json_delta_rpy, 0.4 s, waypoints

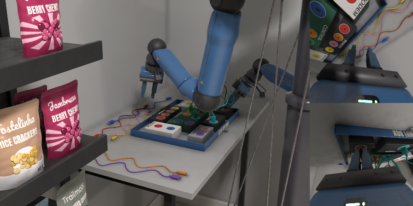R 434 -32 870, 30 51 -81, -87 50 0, 11. L 486 342 947, 28 9 -96, 27 95 16, 33. Base. Camera -1048 900 1468, 88 -34 -33, -36 -93 -1

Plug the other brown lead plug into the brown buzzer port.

{"right": {"position": {"x": -0.7, "y": -1.3, "z": -13.3}, "rotation": {"roll": -1.1, "pitch": 0.9, "yaw": 0.0}, "grip": 0.00}, "left": {"position": {"x": 0.3, "y": -0.2, "z": 0.0}}, "base": {"forward": 0.1, "left": -0.1, "turn_left": 0.0}}
